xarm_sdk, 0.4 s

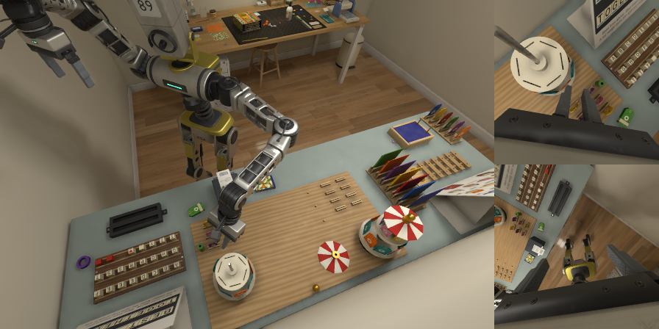R 397 -67 566, 0 0 -100, 0 -100 0, 110. L 536 436 178, 41 -7 -91, -19 -98 -1, 20. Base. Camera 682 620 921, -51 -27 -82, -44 90 -2
right.set_servo_cartesian([397.4, -67.0, 565.5, -179.8, -0.1, -0.1])
right.set_gripper_position(850)
left.set_servo_cartesian([536.1, 436.5, 177.7, -179.7, -24.9, -11.0])
left.set_gripper_position(154)
base.move(0.0, 0.0, 0.0)

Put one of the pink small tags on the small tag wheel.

right.set_servo_cartesian([397.5, -66.7, 565.5, -179.9, -0.1, -0.1])
left.set_servo_cartesian([505.8, 367.9, 105.7, -179.9, -18.7, -37.2])
left.set_gripper_position(156)
